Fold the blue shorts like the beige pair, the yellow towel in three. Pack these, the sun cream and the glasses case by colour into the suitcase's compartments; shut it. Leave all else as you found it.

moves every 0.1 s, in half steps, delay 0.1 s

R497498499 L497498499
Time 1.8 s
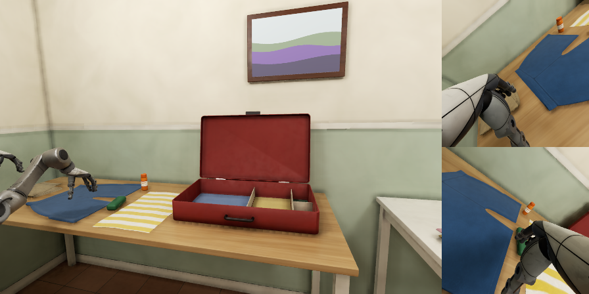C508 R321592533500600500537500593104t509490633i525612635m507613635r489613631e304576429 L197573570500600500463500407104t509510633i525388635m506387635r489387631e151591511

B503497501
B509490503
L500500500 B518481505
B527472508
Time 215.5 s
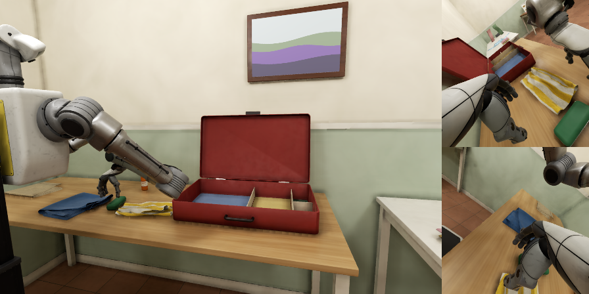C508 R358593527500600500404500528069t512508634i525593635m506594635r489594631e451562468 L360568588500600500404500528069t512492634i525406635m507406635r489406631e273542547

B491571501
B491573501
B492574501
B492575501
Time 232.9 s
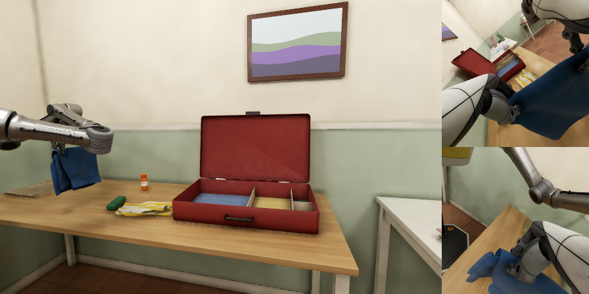C508 R290543546505600499404505528006t515527634i524547633m508550634r488551631e374520487 L304543591505600499404505529003t519446630i525426635m507427634r489430630e204524568

R499458498t505541484 L497458499t502478487
R497464499t505541484 L497464499t502478487
R496468497t505541484 L497466499t502478487
R496474497t505541484 L496474497t502478487
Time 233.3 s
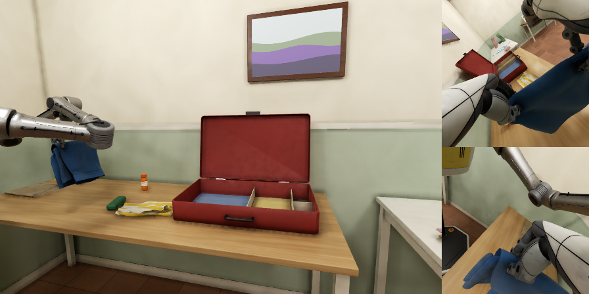C508 R291534546505600499404505528006t515527634i524547633m508550634r488551631e374515489 L304534591505600499404505528003t519446630i525426635m507427634r489430630e205519569

Rt505541484 Lt502478487
Rt505541484 Lt502478487
Rt505541484 Lt502478487
Rt505541484 Lt502478487
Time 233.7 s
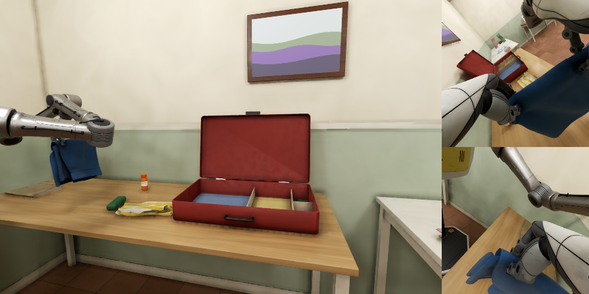C508 R291531545505600499404505528006t515527634i524547633m508550634r488551631e374513490 L304532591505600499404505528003t519446630i525426635m507427634r489430630e205518569

Rt505541484 Lt502478487
Rt505541484 Lt502478487
R494498496t505541484 L496496497t502478487
Rt505541484 Lt502478487
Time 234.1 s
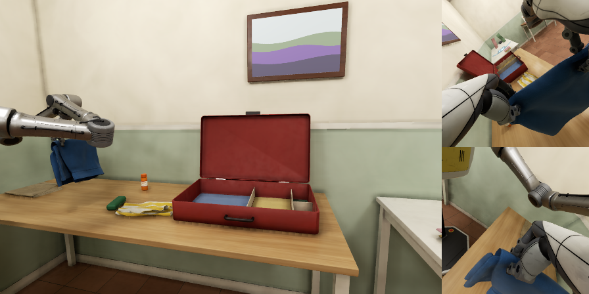C508 R291531545505600498404505528006t515527634i524547633m508550634r488551631e374513490 L304532591505600499404505528003t519446630i525426635m507427634r489430630e205518569

Rt505541484 L496496497t502478487
Rt505541484 Lt502478487
Rt505541484 Lt502478487
Rt505541484 Lt502478487
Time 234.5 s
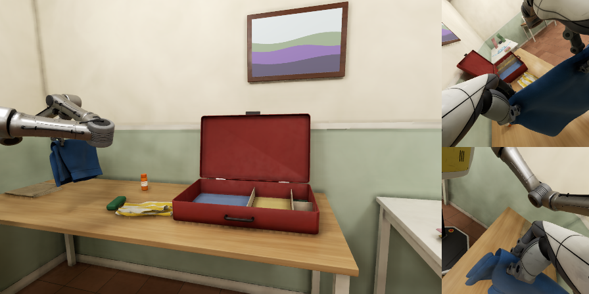C508 R290531545505600498404505528006t515527634i524547633m508550634r488551631e374513490 L304532591505600499404505528003t519446630i525426635m507427634r489430630e205518569

Rt505541484 Lt502478487
Rt505541484 Lt502478487
Rt505541484 Lt502478487
Rt505541484 Lt502478487
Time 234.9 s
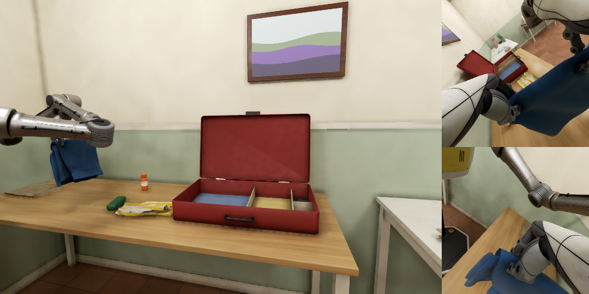C508 R290531545505600498404505528006t515527634i524547633m508550634r488551631e374513490 L304532591505600499404505528003t519446630i525426635m507427634r489430630e205518569

Rt505541484 Lt502478487
Rt505541484 Lt502478487
Rt505541484 Lt502478487
Rt505541484 Lt502478487
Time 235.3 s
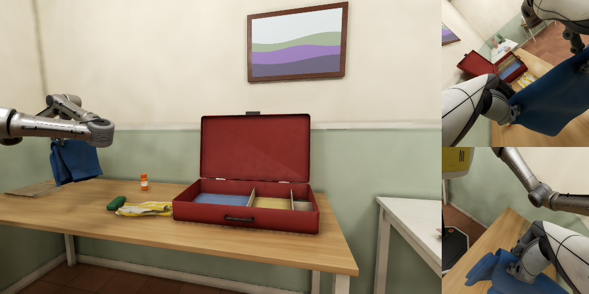C508 R290531545505600498404505528006t515527634i524547633m508550634r488551631e374513490 L304532591505600499404505528003t519446630i525426635m507427634r489430630e205518569

Rt505541484 Lt502478487
Rt505541484 Lt502478487 B500498500
Rt505541484 Lt502478487 B501494500
Rt505541484 Lt502478487 B502488500
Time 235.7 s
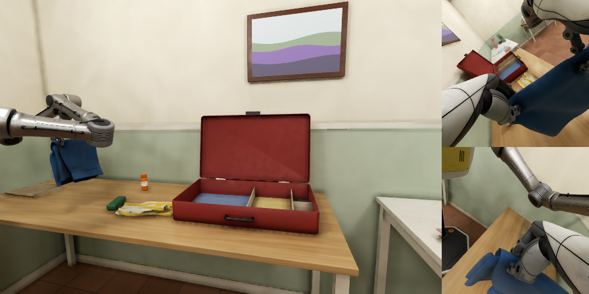C508 R290531545505600498404505528006t515527634i524547633m508550634r488551631e374513490 L304532591505600499404505528003t519446630i525426635m507427634r489430630e206518569

Rt505541484 Lt502478487 B503483500
Rt505541484 Lt502478487 B504478500
Rt505541484 Lt502478487 B505474500
Rt505541484 Lt502478487 B505469499
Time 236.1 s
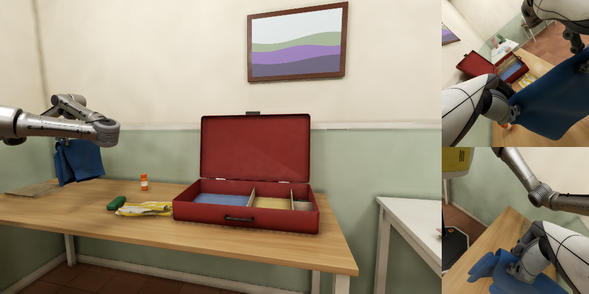C508 R298531545505600498404505528006t515527634i524547633m508550634r488551631e381513489 L312532590505600499404505528003t519446630i525426635m507427634r489430630e212518569

Rt505541484 Lt502478487 B505465499
Rt505541484 Lt502478487 B506460500
Rt505541484 Lt502478487 B508456500
Rt505541484 Lt502478487 B508452499
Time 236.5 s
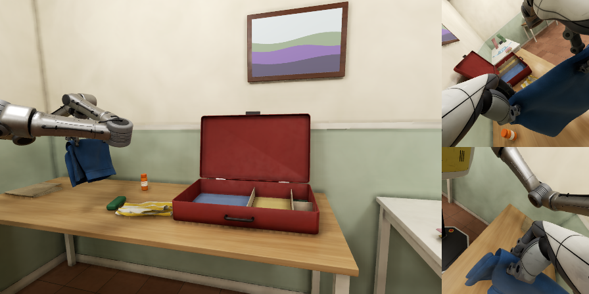C508 R313531543505600499404505528006t515527634i524547633m508550634r488551631e395513487 L327532588505600499404505529003t519446630i525426635m507427634r489430630e227518567

Rt505541484 Lt502478487 B509449499
Rt505541484 Lt502478487 B509445500
Rt505541484 Lt502478487 B510442499
Rt505541484 Lt502478487 B510438499
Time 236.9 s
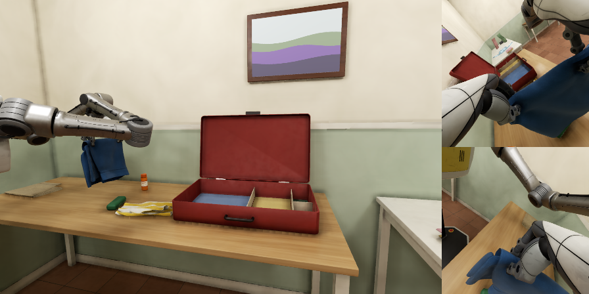C508 R335532540505600498404505528006t515527634i524547633m508550634r488551631e416513485 L349532585505600499404505529003t519446630i525426635m507427634r489430630e248518565

Rt505541484 Lt502478487 B511436499
Rt505541484 Lt502478487 B511434500
Rt505541484 Lt502478487 B511432499
Rt505541484 Lt502478487 B511430499
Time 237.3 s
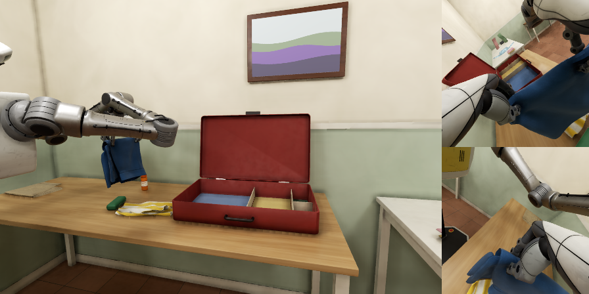C508 R359531537505600499404505529006t515527634i524547633m508550634r488551631e442513481 L373532582505600499404505529003t519446630i525426635m507427634r489430630e274518562

Rt505541484 Lt502478487 B512429499
Rt505541484 Lt502478487 B512428499
Rt505541484 Lt502478487 B512427499
Rt505541484 Lt502478487 B512427499
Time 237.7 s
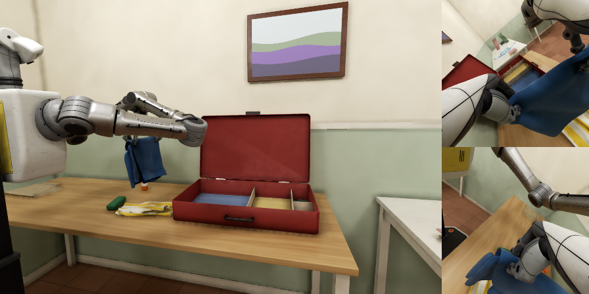C508 R388531534505600498404505529006t515527634i524547633m508550634r488551631e472513478 L403532579505600499404505529003t519446630i525426635m507427634r489430630e304518558

Rt505541484 Lt502478487 B513427499
Rt505541484 Lt502478487 B512428499
Rt505541484 Lt502478487 B512428500
Rt505541484 Lt502478487 B512429500
